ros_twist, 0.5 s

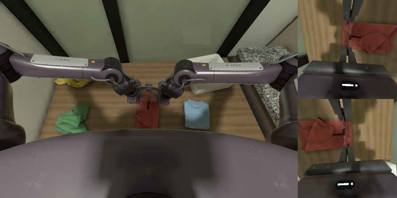R 416 -50 132, 29 20 -93, 96 -7 28, 3. L 421 48 133, 26 -24 -94, -96 6 -28, 6. Base. Head 0 64. Camera 118 0 721, 43 0 -90, 0 -100 0

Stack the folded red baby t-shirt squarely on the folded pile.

right_twist: {linear: {x: -0.117, y: 0.009, z: -0.018}, angular: {x: -0.02, y: -0.21, z: 0.00}}
right_gripper: {position: 0.001}
left_twist: {linear: {x: -0.117, y: 0.008, z: -0.017}, angular: {x: -0.02, y: -0.21, z: 0.00}}
left_gripper: {position: 0.007}
cmd_vel: {linear: {x: 0.000, y: 0.000}, angular: {z: 0.000}}
head: {pan: 0.00, tilt: 0.00}
